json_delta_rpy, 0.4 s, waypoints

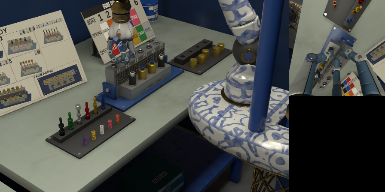R 475 149 179, 1 0 -100, 100 0 1, 18, tips 0 -17 147, 15 8 147, -14 8 147. Base. Camera -531 1280 938, 54 -67 -52, -78 -62 -1

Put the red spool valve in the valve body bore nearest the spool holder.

{"arm": {"position": {"x": 4.9, "y": 160.9, "z": -36.4}, "grip": 0.13, "thumb": {"thumb_x": 0.0, "thumb_y": 0.0, "thumb_z": -0.1}, "index": {"index_x": 0.1, "index_y": -0.1, "index_z": -0.5}, "middle": {"middle_x": -0.4, "middle_y": 0.2, "middle_z": -0.5}}, "base": {"forward": 0.0, "left": -0.2, "turn_left": 0.0}}
